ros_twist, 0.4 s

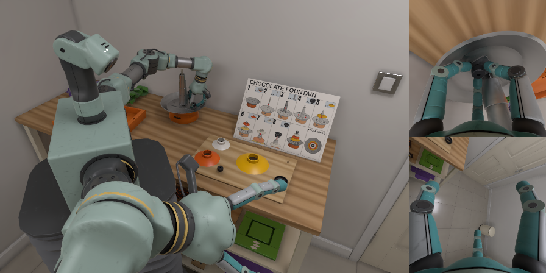R 258 -404 446, 80 19 -57, 46 -81 36, 142, tips 0 -82 147, 71 41 147, -71 41 147. L 462 597 94, -19 17 -97, -68 -74 1, 27, tips 0 22 146, 18 -12 145, -19 -11 144. Camera 103 -636 820, 26 76 -59, 95 -32 0

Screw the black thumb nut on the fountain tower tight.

right_twist: {linear: {x: 0.000, y: 0.000, z: 0.000}, angular: {x: 0.00, y: 0.00, z: 0.00}}
right_gripper: {position: 0.142}
right_thumb: {thumb_x: 0.000, thumb_y: 0.000, thumb_z: 0.000}
right_index: {index_x: 0.000, index_y: 0.000, index_z: 0.000}
right_middle: {middle_x: 0.000, middle_y: 0.000, middle_z: 0.000}
left_twist: {linear: {x: 0.000, y: 0.001, z: 0.000}, angular: {x: 0.02, y: -0.01, z: 0.04}}
left_gripper: {position: 0.034}
left_thumb: {thumb_x: 0.000, thumb_y: 0.004, thumb_z: 0.001}
left_index: {index_x: 0.006, index_y: -0.001, index_z: 0.003}
left_middle: {middle_x: -0.007, middle_y: -0.006, middle_z: 0.006}
